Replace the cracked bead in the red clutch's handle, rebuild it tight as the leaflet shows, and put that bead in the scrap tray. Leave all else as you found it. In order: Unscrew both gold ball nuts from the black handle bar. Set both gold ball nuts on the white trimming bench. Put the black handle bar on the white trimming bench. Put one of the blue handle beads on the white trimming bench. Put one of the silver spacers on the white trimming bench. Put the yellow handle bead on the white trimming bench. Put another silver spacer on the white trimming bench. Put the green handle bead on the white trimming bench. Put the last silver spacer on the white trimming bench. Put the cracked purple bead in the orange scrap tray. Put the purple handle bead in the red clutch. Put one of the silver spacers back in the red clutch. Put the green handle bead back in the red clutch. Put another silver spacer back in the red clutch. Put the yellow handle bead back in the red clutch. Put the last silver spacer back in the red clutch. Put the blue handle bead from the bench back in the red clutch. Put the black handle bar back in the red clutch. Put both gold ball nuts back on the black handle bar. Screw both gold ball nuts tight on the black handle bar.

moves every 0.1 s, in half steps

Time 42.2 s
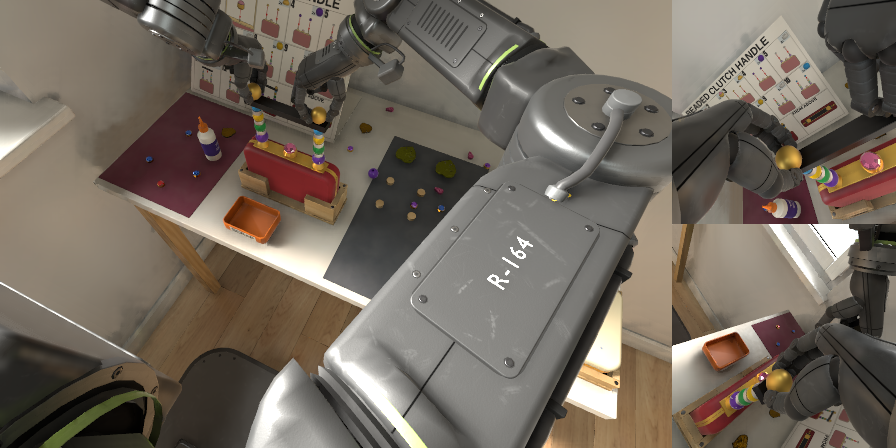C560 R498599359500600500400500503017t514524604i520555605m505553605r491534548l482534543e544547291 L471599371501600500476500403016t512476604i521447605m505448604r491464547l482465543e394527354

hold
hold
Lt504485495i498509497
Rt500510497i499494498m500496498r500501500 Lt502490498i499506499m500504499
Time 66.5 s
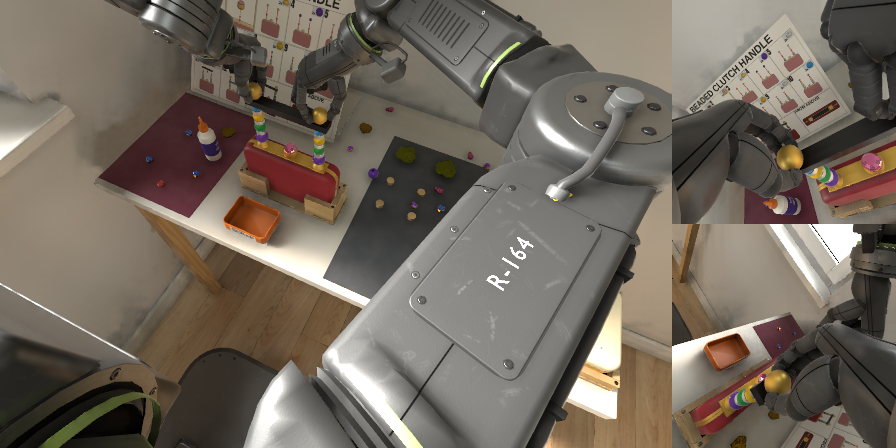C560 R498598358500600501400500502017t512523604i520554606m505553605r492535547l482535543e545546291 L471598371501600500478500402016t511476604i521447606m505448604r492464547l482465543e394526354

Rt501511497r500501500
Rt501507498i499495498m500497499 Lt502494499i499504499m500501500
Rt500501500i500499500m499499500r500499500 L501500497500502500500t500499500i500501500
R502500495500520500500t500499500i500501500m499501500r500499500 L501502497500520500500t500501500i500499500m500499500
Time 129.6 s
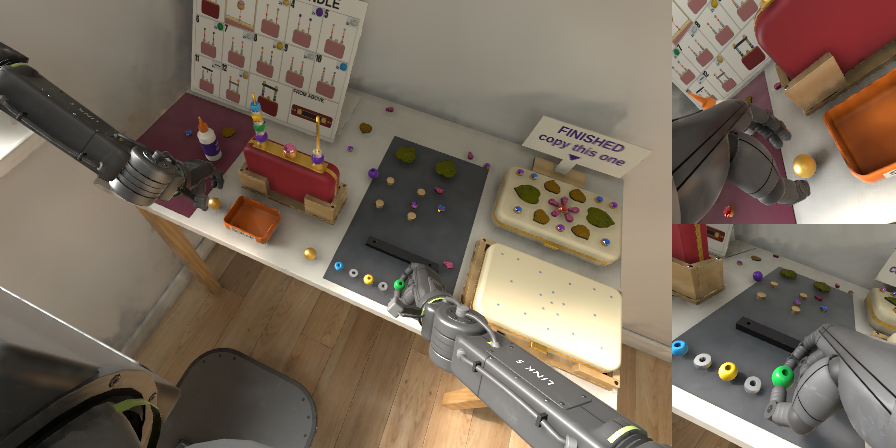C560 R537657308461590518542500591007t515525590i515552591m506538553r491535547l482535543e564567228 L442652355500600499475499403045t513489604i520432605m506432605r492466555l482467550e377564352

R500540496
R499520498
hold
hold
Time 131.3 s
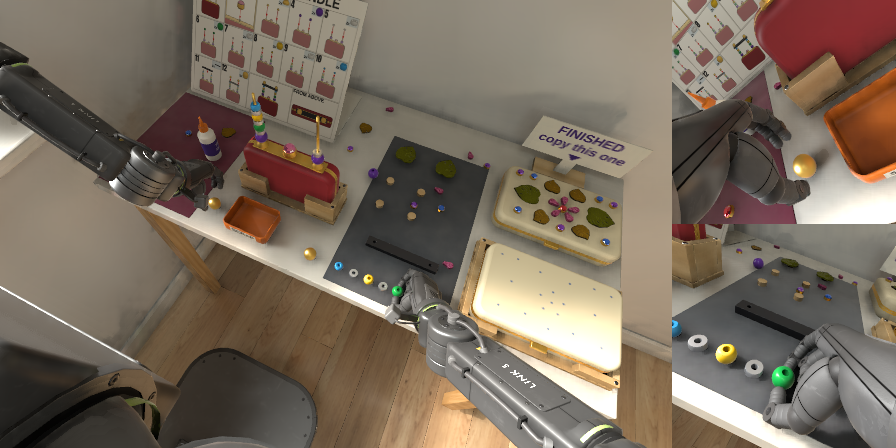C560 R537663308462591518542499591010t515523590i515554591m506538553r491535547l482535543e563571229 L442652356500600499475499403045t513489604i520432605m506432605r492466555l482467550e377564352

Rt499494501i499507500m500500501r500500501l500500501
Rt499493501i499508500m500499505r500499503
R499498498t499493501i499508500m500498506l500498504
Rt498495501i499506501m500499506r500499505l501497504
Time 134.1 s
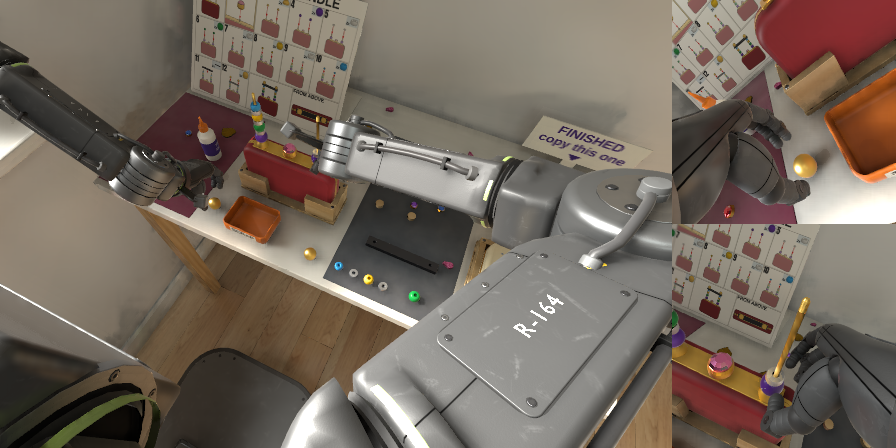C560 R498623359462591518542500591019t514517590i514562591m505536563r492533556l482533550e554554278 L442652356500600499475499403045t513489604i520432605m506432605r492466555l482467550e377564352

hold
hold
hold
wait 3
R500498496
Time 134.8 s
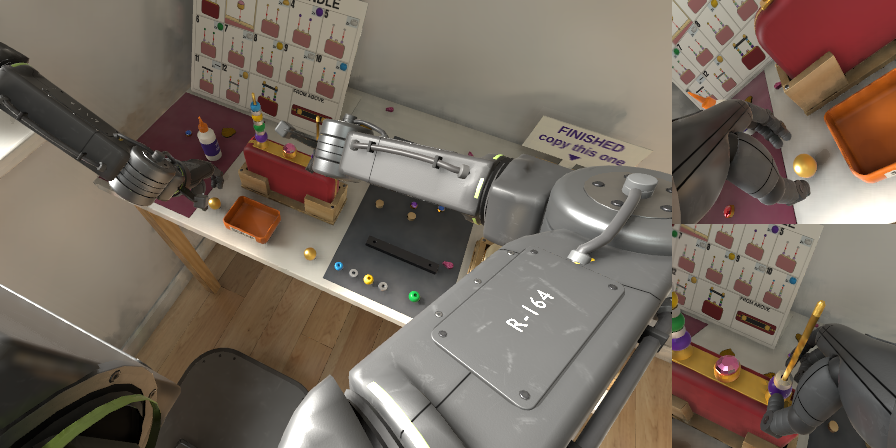C560 R497624359462591518542499591019t514517590i514562591m505536563r492533556l482533550e553555280 L442652356500600499475499403045t513489604i520432605m506432605r492466555l482467550e377564352

hold
hold
R501500497
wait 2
Rt500505500i500495500
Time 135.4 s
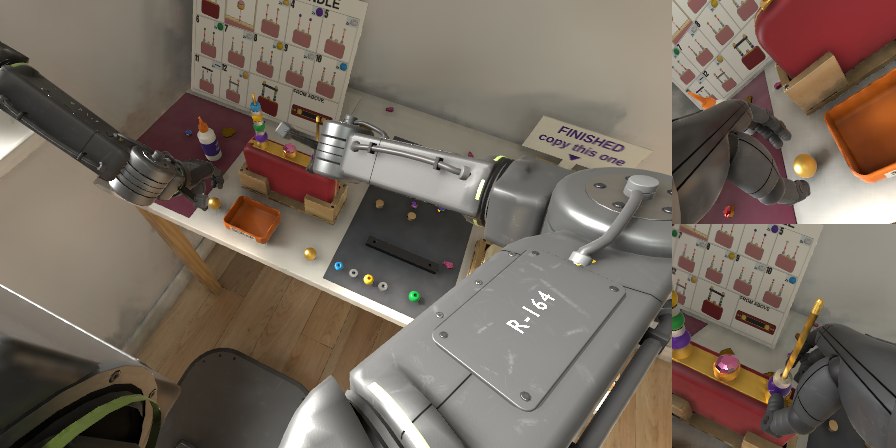C560 R497624359462591518542499591019t514517590i514561591m505536563r492533556l482533550e553555280 L442652356500600499475499403045t513489604i520432605m506432605r492466555l482467550e377564352

R499498498t501511500i501489500
Rt500502500i500499500r500500499
Rt500503499i500497499m500500498r500500498l500500498
Rt500494500i501496500m499500500r500501500l500499500
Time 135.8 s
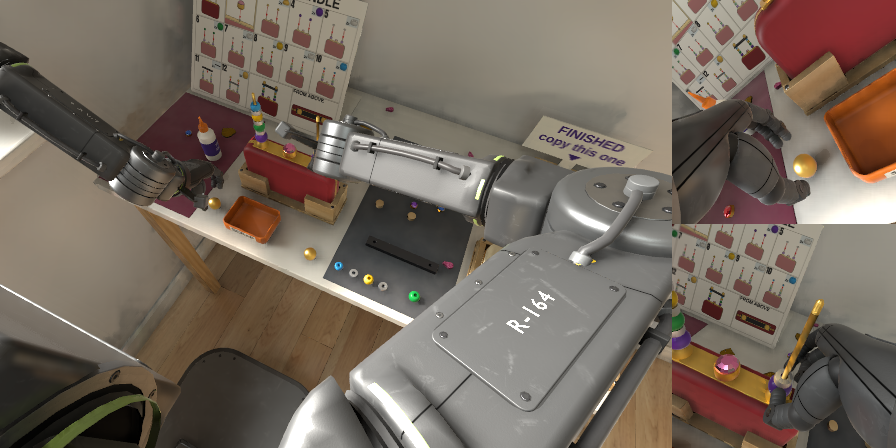C560 R497624359462591518542499591011t514523590i514556591m505536562r492533555l482533550e553555280 L442652356500600499475499403045t513489604i520432605m506432605r492466555l482467550e377564352

Rt500498500i500497500l500499500
Rt501503499i501494498m500500499r500501499l500500499
Rt500504500i500498500m501500500r500500501l500501500
Rt500504500m500500501r500499500
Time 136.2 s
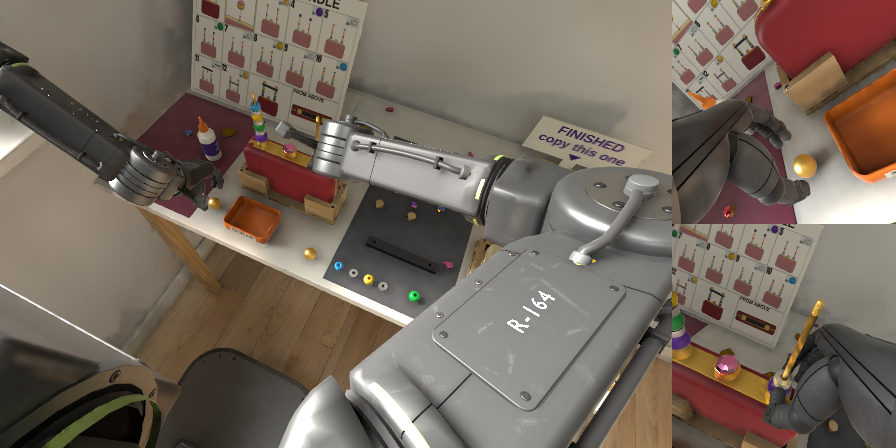C560 R497624359462591518542499591008t514523590i515552591m505536561r492534555l482533549e553555280 L442652356500600499475499403045t513489604i520432605m506432605r492466555l482467550e377564352

R501498497t500501500i500499500m500500501
R499490498t501504498i501496498m500500499r500500498l500500499
R499476498t501507497i502493496m500500497r500500497l500500498
R499446498i501493496l501500498
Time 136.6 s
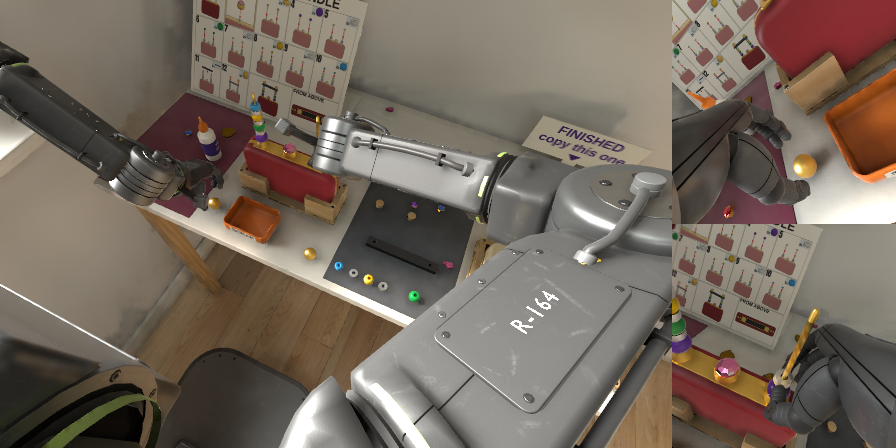C560 R497621359462591518542500591006t515525590i516550590m505536560r492534553l482533548e553554279 L442652356500600499475499403045t513489604i520432605m506432605r492466555l482467550e377564352

R501420497t500505499i500495499m500500497r500500498l501501498e507446496
R498402497t500502500i500497500m500500497r500500498l501500498e508432493 Le500500500
R499398498t500503499r500500498l500500498e505432493
R499412498i501495498m500500497r500500498l500500498e504442491
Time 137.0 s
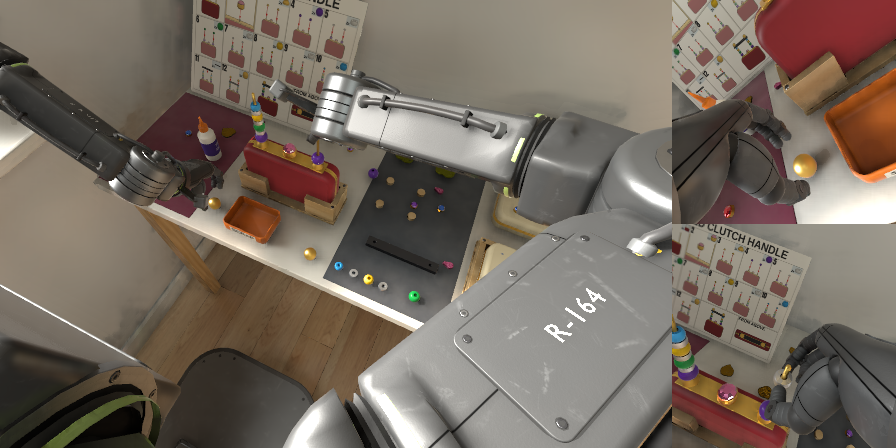C560 R497605359462591518542499591006t515525590i515551591m505536557r492533551l482533546e555544278 L442652356500600499475499403045t513489604i520432605m506432605r492466555l482467550e377564352

R503432496t500505498i501494497r500500498l500500498
R516462484t500503498i501495497m500500497r500500498
R535490469t500502499i500496498m500501498r500501499l500501499
R553524450m500501499
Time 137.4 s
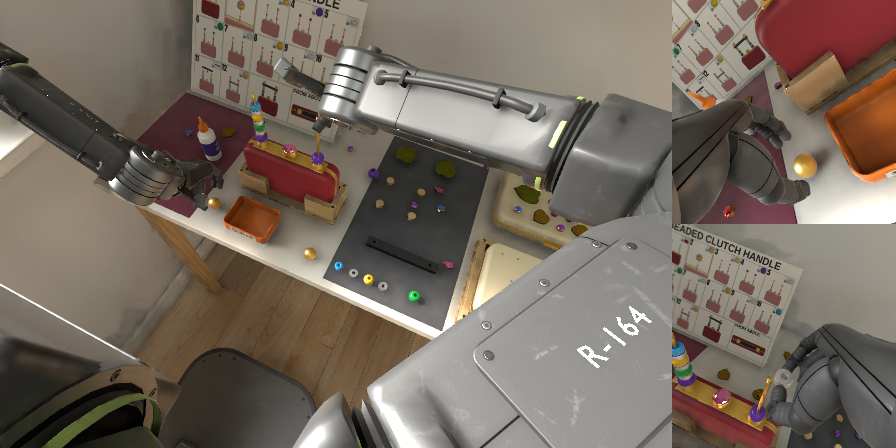C560 R501599356462591518542499591006t514525590i515550591m505537554r492534549l482534544e557539274 L442652356500600499475499403045t513489604i520432605m506432605r492466555l482467550e377564352

R560554435
R562574427m500500501r500501500e535536428
R561580425e532538425
R560580423498500501500t500503499i501496498
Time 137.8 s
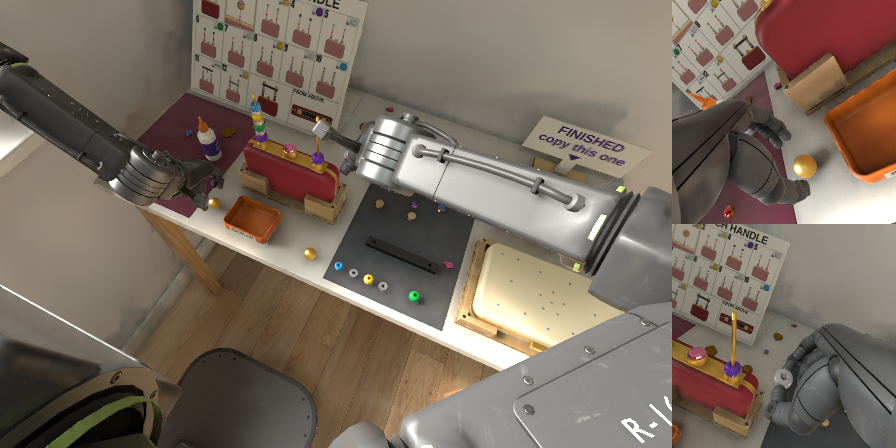C560 R510610346462591518542499591006t515525590i515551591m505537554r492535549l482535544e563545261 L442652356500600499475499403045t513489604i520432605m506432605r492466555l482467550e377564352

R560582423t500504498i501495497m500501499r499501499
R560580423t500505498i501494497l500500499
R562582422t500504498i501495498r500501498
R562580422t501505498i501494498m500500499
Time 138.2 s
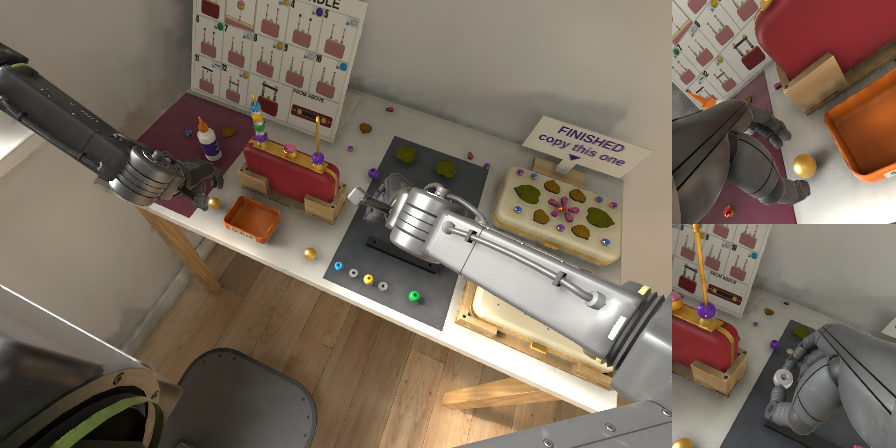C560 R522626331461590518542500591006t514525590i515550591m505538553r492536547l482535543e567552247 L442652356500600499474499403045t513489604i520432605m506432605r492466555l482467550e376565352

R562580422i501493497e504524429
R560580423t501507497l500501500
R559582421i501492496
R559582421t501508497i502491496
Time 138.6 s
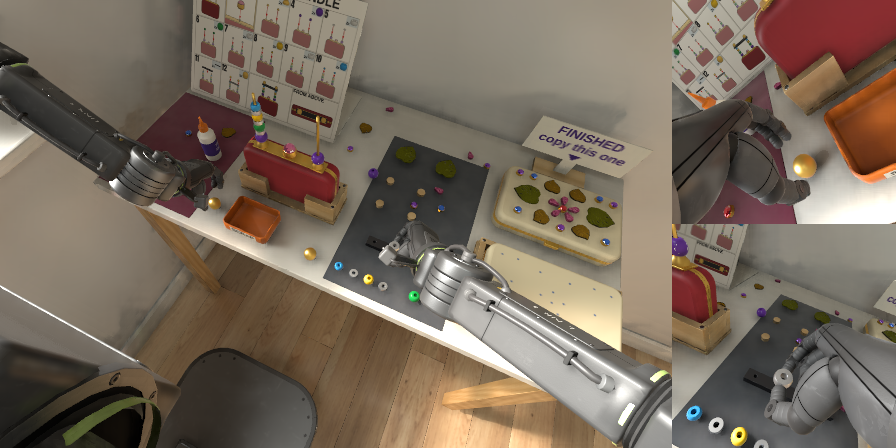C560 R533640318461590518542500591006t515525590i515550591m505538553r492536547l482535543e567557235 L442652356500600499475499403045t513489604i520432605m506432605r492466555l482467550e377564352

R560580423
R558580427
R551580435
R534576454
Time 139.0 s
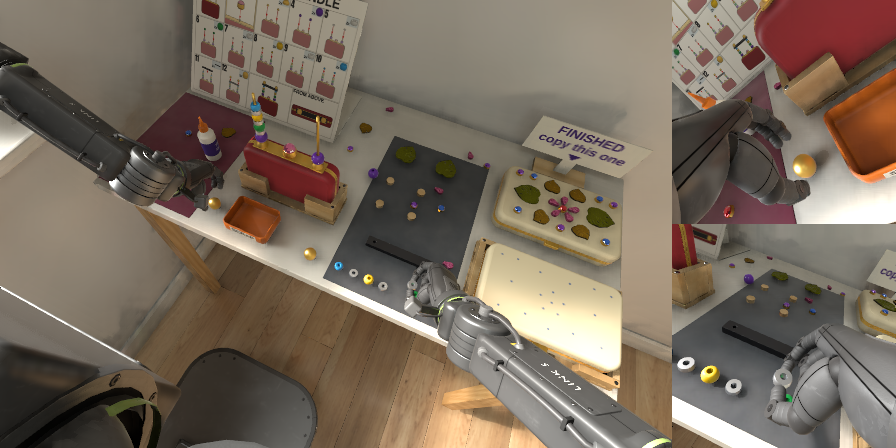C560 R543654306461590518542500591006t515525590i516550591m505538553r492536547l482535543e565562226 L442652355500600499475499403045t513489604i520432605m506432605r492466555l482467550e377564352

R519568473
R506552490
R500536496
R497526499t500504499i499500503
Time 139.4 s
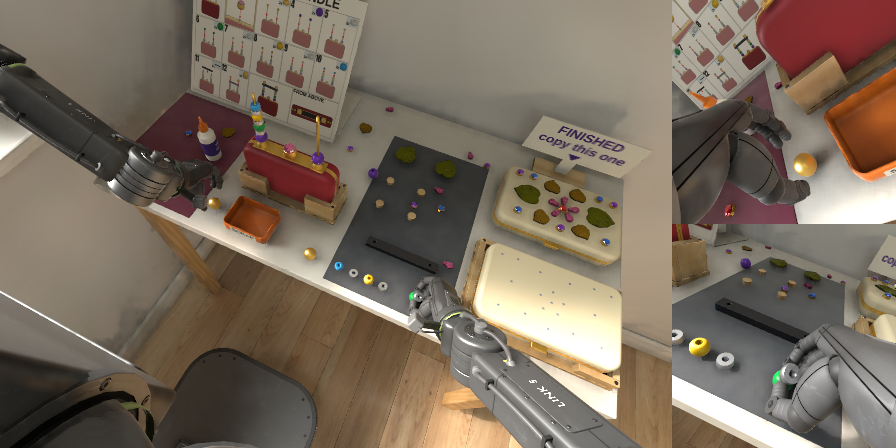C560 R544660304461590518542499591000t516528588i517541585m505538553r492536547l482535543e563568224 L442652355500600499475499403045t513489604i520432605m506432605r492466555l482467550e377564352

Rt499502501i498504506
R499524498t500503500i499503505
Rt500503500i499504506
Rt500502499m500500501r500500501l501499501
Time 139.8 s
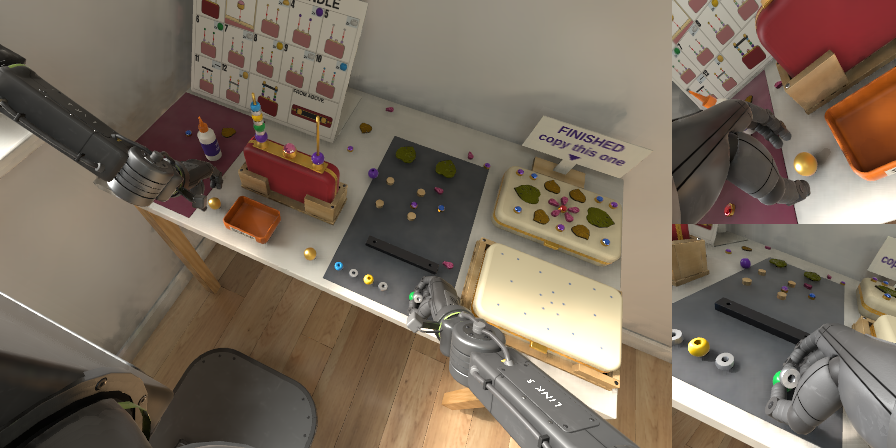C560 R544660305462591519542499591000t515527590i518541583m505538553r492536547l482535543e563569224 L441652355500600499475499403045t513489604i520432605m506432605r492466555l482467550e377564352

Ri498506507m500499502r500499502
R498520497t499501500i498506508m500499503r500499503l501499502
R498516497i498507508m500499504r500499503l500499503
R498512497m500500504r500499503
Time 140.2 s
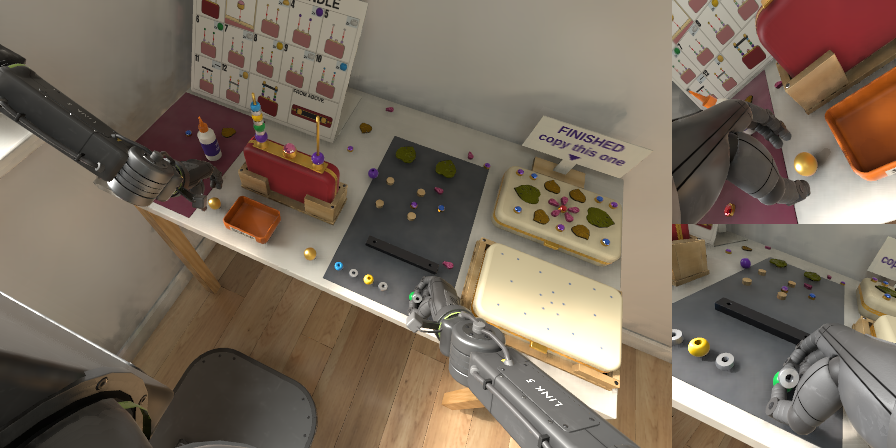C560 R544660305462591519542499591000t515527590i517541584m505536556r492535550l482534546e563569224 L441652355500600499475499403045t513489604i520432605m506432605r492466555l482467550e377564352

R498510497t500501500l500499502
R498506497i498506508m500500502r500500502l500500502
R498502497m500500502
R498502497i498509507l500500501
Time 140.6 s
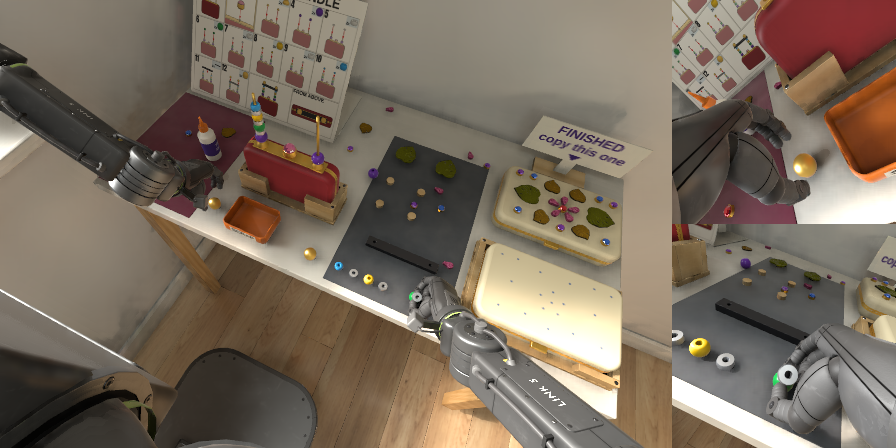C560 R544660304462591518542499591000t515528590i517542586m505537559r492535553l482534548e563568224 L442652356500600499475499403045t513489604i520432605m506432605r492466555l482467550e377564352

Rt500501500r500500501
R499504498i498508505m500500501
hold
Rl501500501
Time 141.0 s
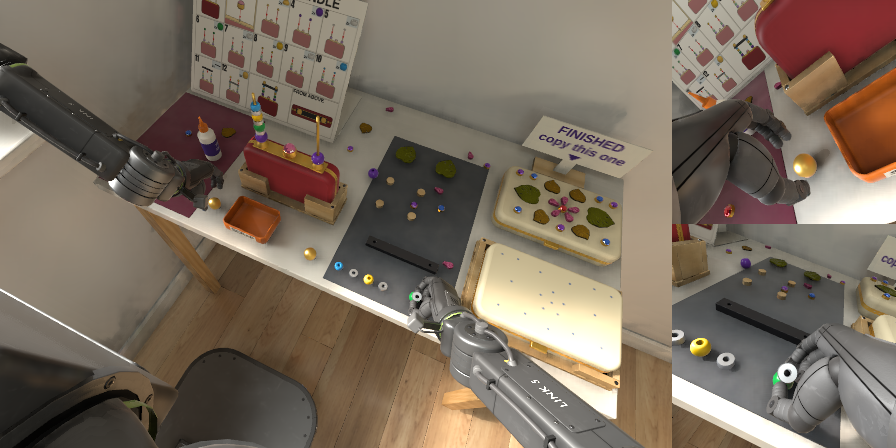C560 R544660304462591518542500591000t515529590i516544587m505537560r492534553l482533548e564567224 L442652355500600499475499403045t513489604i520432605m506432605r492466555l482467550e377564352

hold
Rt500501500i499501504
R500500500t500503498i499499503m500500499r500500499l500500499
R499496498t500504498i500499503m500500497r500500498l500500498
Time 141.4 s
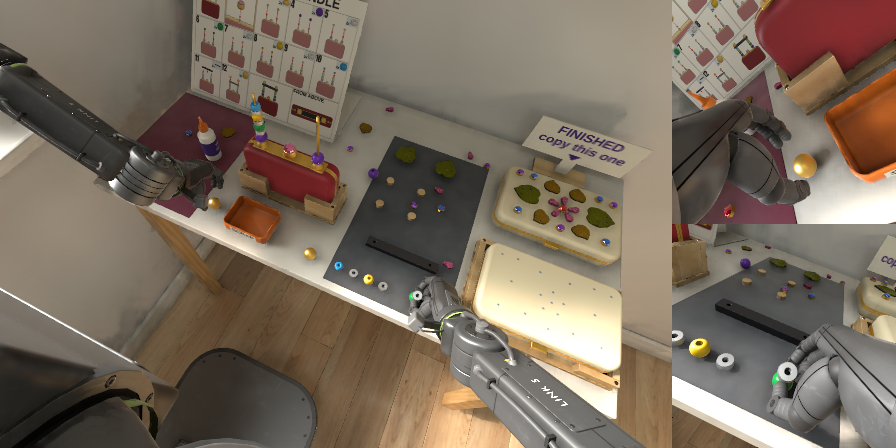C560 R544660304462591518542500591000t515529590i517543587m505537560r492534553l483533549e564567224 L442652356500600499475499403045t513489604i520432605m506432605r492466555l482467550e377564352

R497492499
R497488499t500503499m500500497r500500498l500500498
R498488501t500503500i500499501m500500497r500500498l500500498
R500488504t500501501r499500498
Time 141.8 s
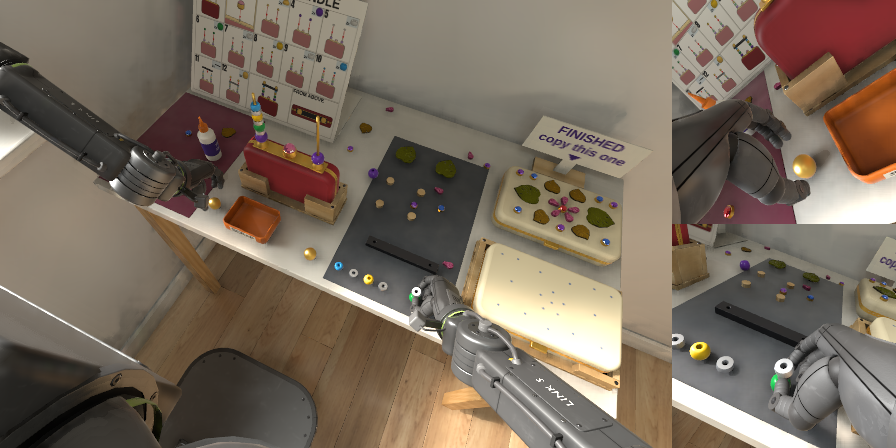C560 R544658304461591518542500591000t515532589i516543590m505537556r492534551l482533546e564566224 L442652356500600499475499403045t513489604i520432605m506432605r492466555l482467550e377564352

R501490511r499501499l500501499
R503494514t500501500i500499500m500500501
R507496521
R510498522t500502499i500498500
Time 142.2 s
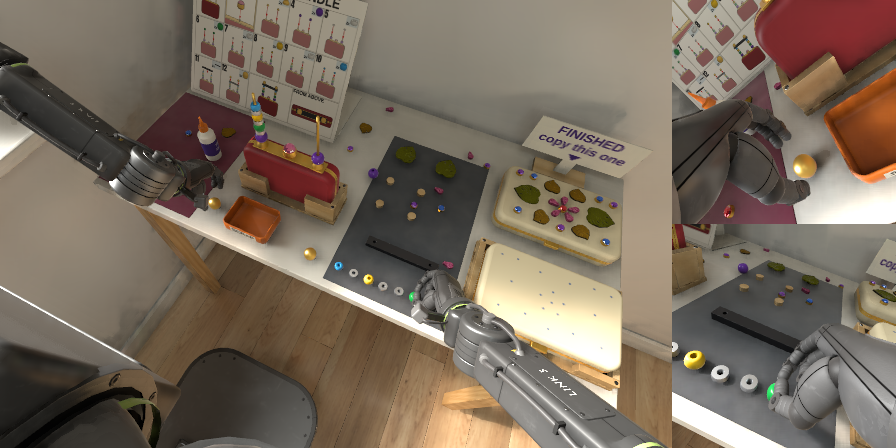C560 R545657307461590518542500591000t515532590i516543591m505537556r491535550l482534545e564565226 L442652356500600499475499403045t513489604i520432605m506432605r492466555l482467550e377564352

R511498524i500498499
R511498524t500503499i500497499
R508498523t501504499m500501499r500500499
R505498518t500502500i500499500
